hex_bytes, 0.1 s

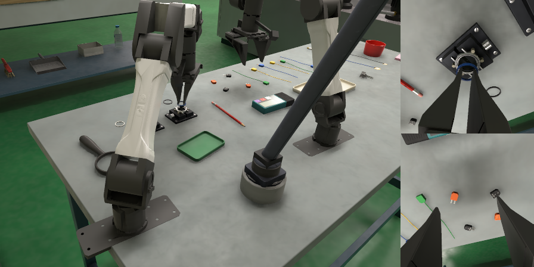R 201 391 1054, -3 100 2, -84 -1 -54, 75. L -33 462 874, 2 100 8, -97 0 24, 14. Camera 518, 3 55 83, 100 -5 0

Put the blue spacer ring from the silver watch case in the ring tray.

8008008008008008000007FB8007DE800800800CDE
